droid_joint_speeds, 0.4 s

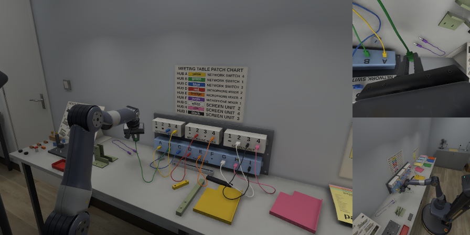R joints -11 30 67 13 53 -26, 640 156 160, 46 27 -85, -52 85 -1, 15. Torso joints 337. Base. Camera -266 -575 640, 85 43 -29, 45 -89 -1

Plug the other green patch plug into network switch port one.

[-0.05, 0.21, -0.57, -0.65, 0.28, 1.23, 1.00, 0.000, 0.000, 0.000, 0.000]
